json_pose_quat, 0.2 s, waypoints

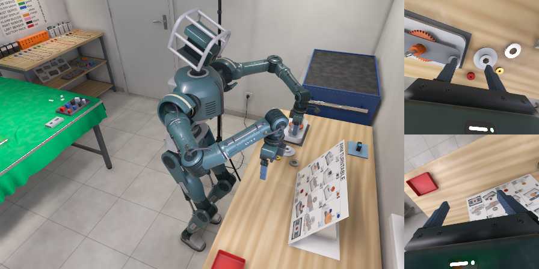R 487 -252 312, 0 0 -100, 0 100 0, 110. L 466 285 121, 0 0 -100, 14 -99 0, 64. Base. Camera 669 -993 1037, -42 67 -61, 86 51 -3
{"right": {"position": [0.487, -0.252, 0.312], "rotation": [0.000, 0.000, 1.000, 0.001], "gripper": 0.110}, "left": {"position": [0.466, 0.285, 0.121], "rotation": [0.001, -0.998, -0.068, 0.001], "gripper": 0.064}, "base": [0.000, 0.000, 0.000]}

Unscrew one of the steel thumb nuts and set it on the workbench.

{"left": {"position": [0.454, 0.316, 0.129], "rotation": [0.004, -0.995, 0.103, 0.004]}}
